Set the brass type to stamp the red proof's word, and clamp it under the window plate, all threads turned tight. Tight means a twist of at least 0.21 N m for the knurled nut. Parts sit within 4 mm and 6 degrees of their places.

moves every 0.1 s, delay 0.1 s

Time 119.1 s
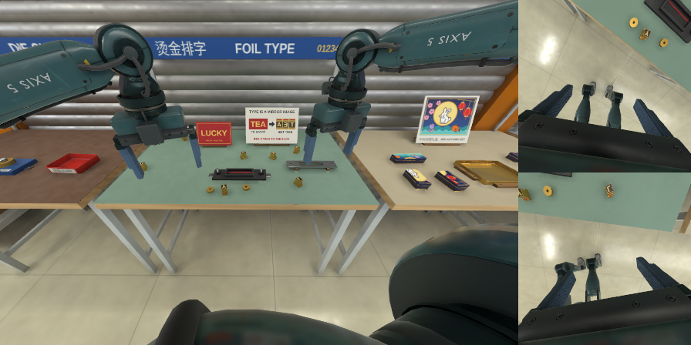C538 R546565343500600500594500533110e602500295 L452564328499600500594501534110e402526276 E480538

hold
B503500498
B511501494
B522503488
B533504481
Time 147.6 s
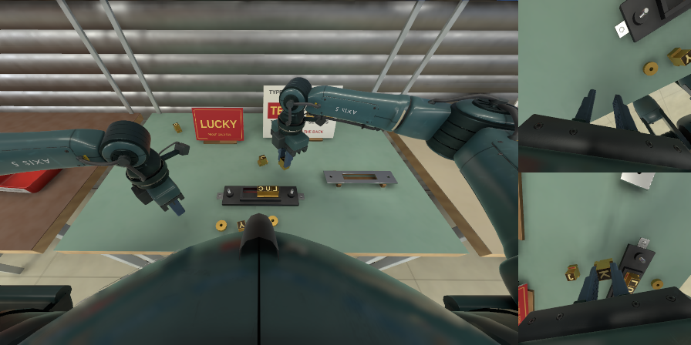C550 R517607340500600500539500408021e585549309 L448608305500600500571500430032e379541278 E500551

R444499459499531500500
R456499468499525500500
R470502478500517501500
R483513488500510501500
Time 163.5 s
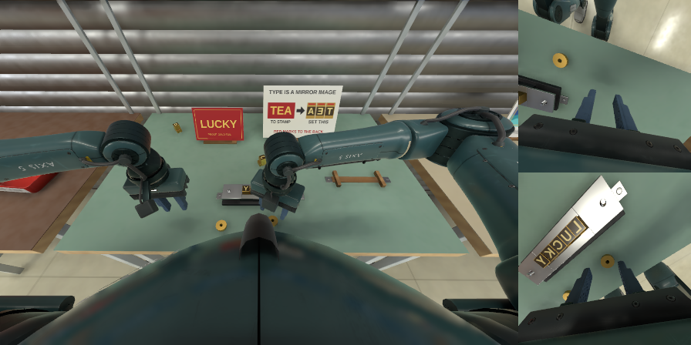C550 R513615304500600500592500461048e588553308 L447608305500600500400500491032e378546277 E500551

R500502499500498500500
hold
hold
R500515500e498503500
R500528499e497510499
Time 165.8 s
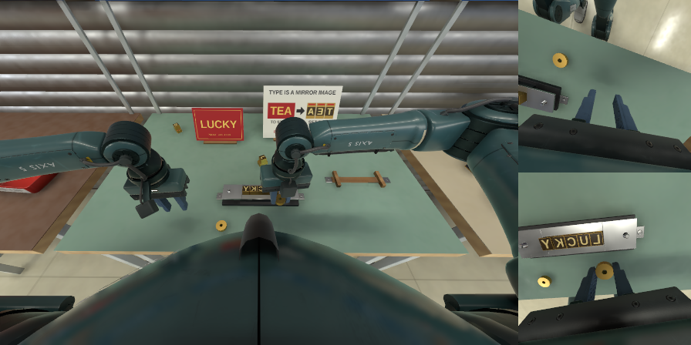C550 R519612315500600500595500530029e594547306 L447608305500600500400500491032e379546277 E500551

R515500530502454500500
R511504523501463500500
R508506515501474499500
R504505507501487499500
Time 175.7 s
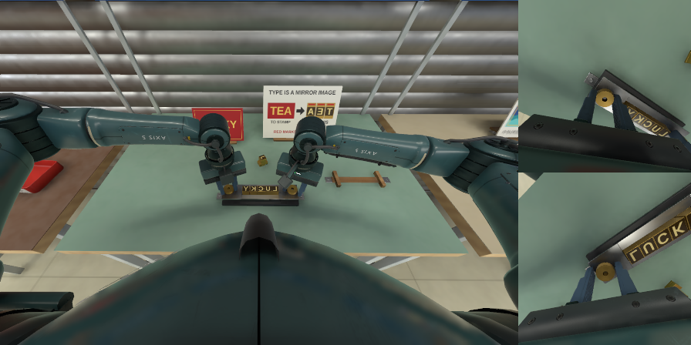C550 R529618325500600500402500517037e600560300 L478617325500600499599500516029e408545305 E500551

R500500500501446500500 L499501501501556499500
R499500500501445500500 L499501501501556499500
R500500500501445500500 L499501501501556499500e500495500
R500500500501446500500 L499502501500550500510
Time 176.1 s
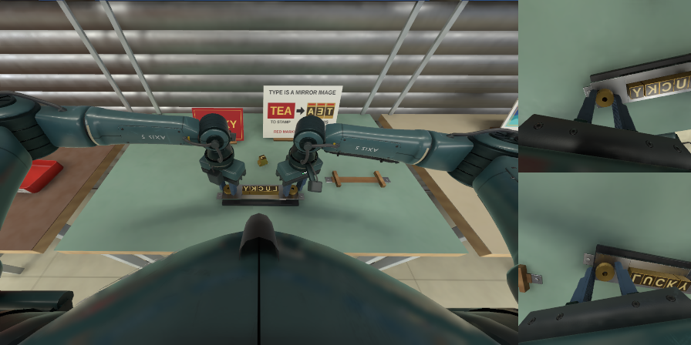C550 R529618325500600500419500442037e600557301 L478617325500600500579500439029e408544305 E500551

R500500500501446500500 L500503501500525500508
R500500500501445500500 L500504500500496500500
R500500500501445500500 L500503500500469500500
R500500500500446500500 L500501500500453500500
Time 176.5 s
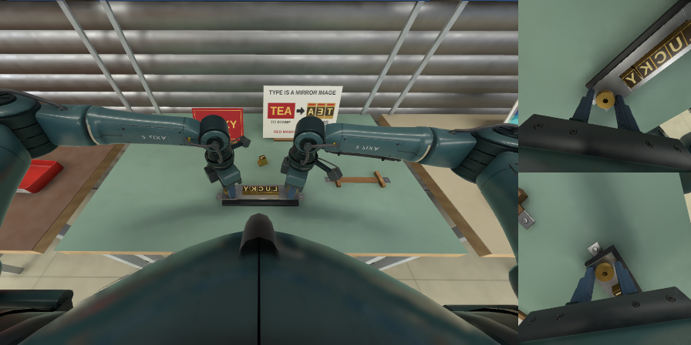C550 R529618325500600500485500401037e600555301 L478618325500600500564500423037e408545305 E500551

R500500500500446499500e498492503 L500500500500447500500
R499500500501445500500 L500500500500446500500
R499500500501445500500 L500500500500445500500e500501500
R500500500501446500500 L500500500500445500500
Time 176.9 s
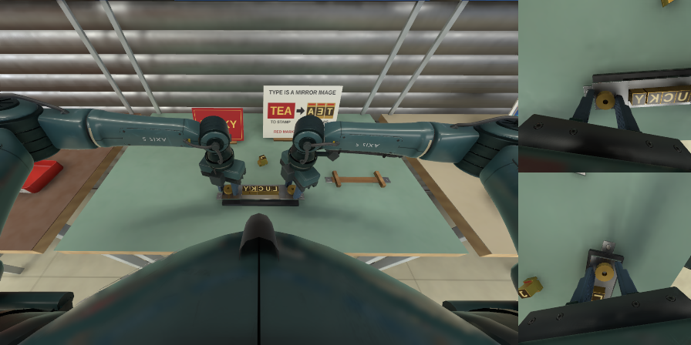C550 R529618324500600500560500420037e600553302 L478618325500600500599500490037e408546305 E500551

R500500500501446500500 L500500500499446500500
R500500500501446500500 L500500500499446500500
R500500500501445500500 L500500500500445500500
R500500500501445500500e500492501 L500500500500445500500
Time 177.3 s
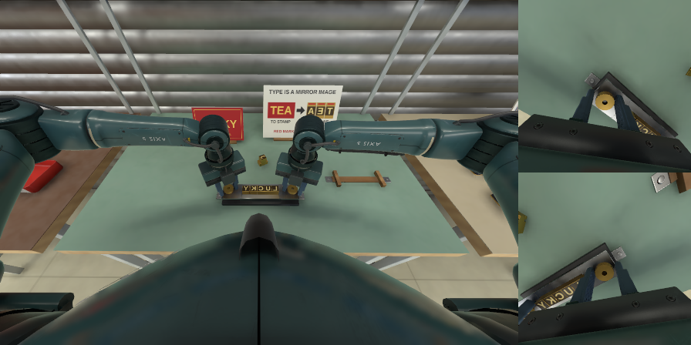C550 R529618325500600500599500487037e599551302 L478618325500600500577500564037e408547305 E500551

R500500500501445500500 L500500500500446500500
R500500500501446499500 L500500500500446500500
R500501500501446499500 L500500500500446500500
R500500500500453500483 L500500500499446500500e501502500
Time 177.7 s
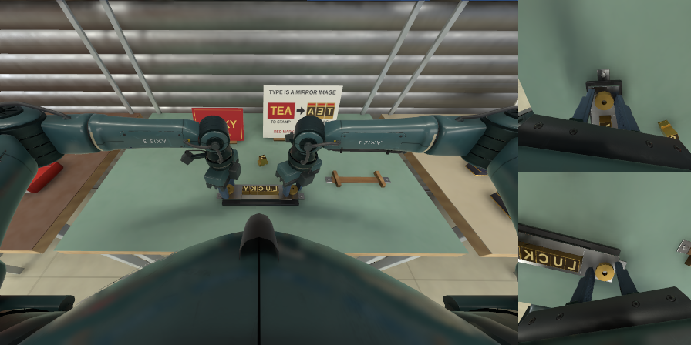C550 R529618325500600501578499562037e599548303 L478618325500600500508500600037e407550304 E500551

R500500500500490500500 L501500500499445500500
R500500500500531500500 L501500500500445500500
R500500500499552500500 L500501499500446501500
R500500499499556500500 L500500500499446501500
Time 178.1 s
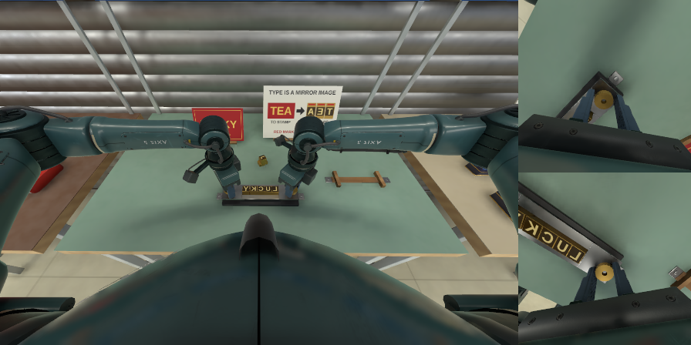C550 R529618325500600501580499560029e599549303 L478618325500600500434500575037e407552304 E500551

R500500500499556500500 L500500500500446500500
R500500500499556501500e501502499 L500500500500446500500e498502499
R500500500499556501500 L500500499500445500500
R500500500499552501500 L500500500500449500500
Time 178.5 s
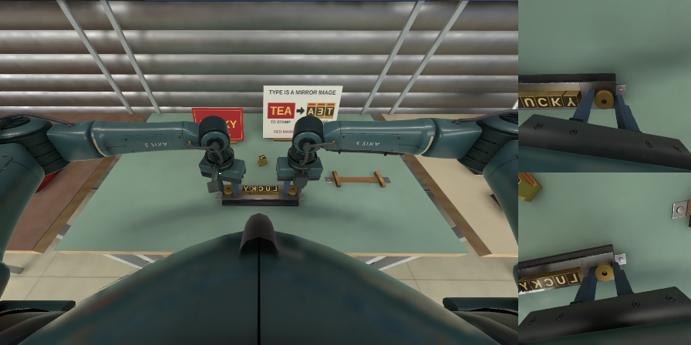C550 R529618325501600500598499482029e599551303 L478618325500600500400500505037e407553304 E500551

R500500500499533501500 L500500500500468500500
R500500500500513501500 L500500500500488500500
L500500500
R500500500500500500500
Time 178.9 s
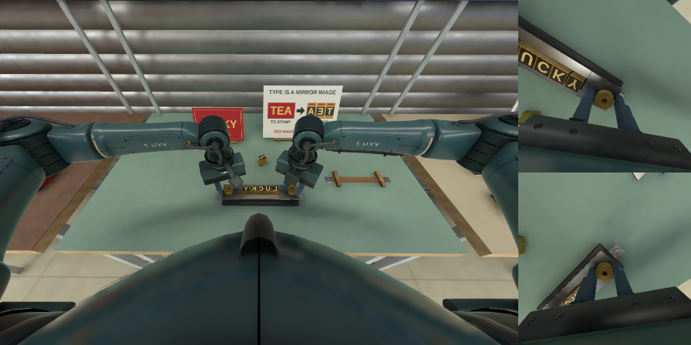C550 R529618325501600500584499445029e599552302 L478618325500600500406500467037e407554303 E500551

hold
hold
R500500500500522500500 L500500500499478500500
R500500500499545500500 L500500500499455500500
R500500500499555501500 L500500500499446501500
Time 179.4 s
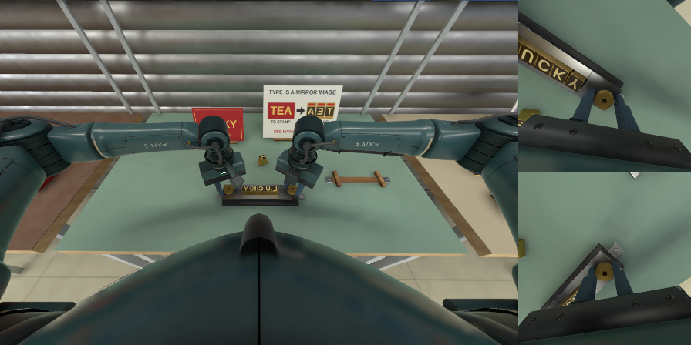C550 R529618325501600500570499429029e599553302 L478618325500600500415500448037e407555303 E500551

R500500500499556500500 L500500500500446501500
R500500500499556500500 L500500500500446500500e500503499
R500500500499556500500 L500500500500453500483
R500500500499556500500e501503499 L500500500500490500500
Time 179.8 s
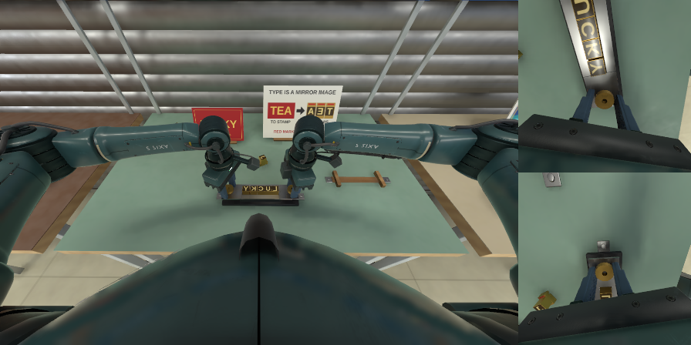C550 R529618325500600500496500400029e600556301 L478618325500600500476500403037e407557303 E500551

R500500500499556500500 L500500500500531500500
R501500500499556500500 L500500500500552500500
R501500500499556500500 L500500500500556500500
R501500500499556501500 L500500500500556500500
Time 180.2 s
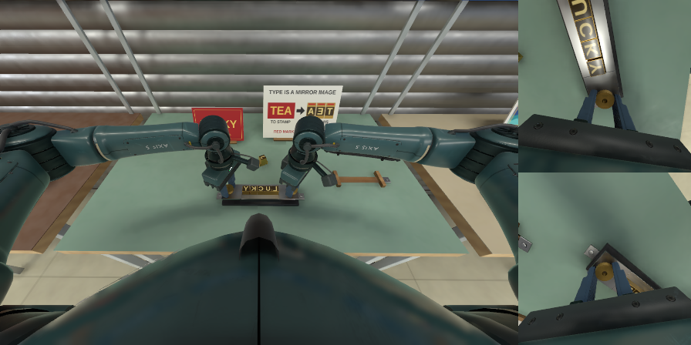C550 R529618325500600500425500434028e600558301 L478618325500600500439500421029e407556303 E500551

R501500500499556501500 L500500500501556499500e500493501
R501500500498556501500 L500500500501556499500
R501500500498556500500e500504499 L499500500500556499500
R501499500499556500500 L499500500500555500500
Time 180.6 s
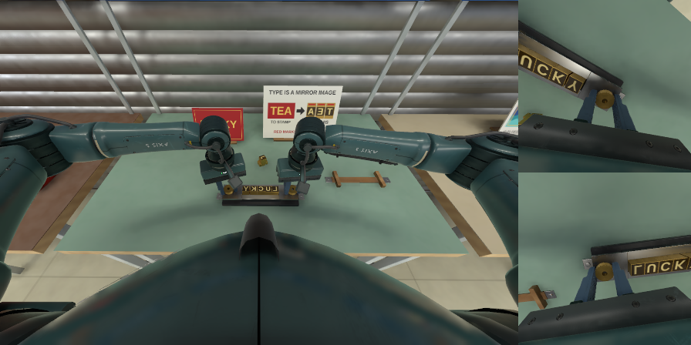C550 R529619324500600500400500510028e600561300 L478618325500600500400500491029e407553304 E500551

R501499500499556500500 L499500500501556500500
R501499500499556500500 L499500500501556499500e498493500
R501499500499556500500 L499500500500556499500
R501499500499556500500 L498500500500556500500
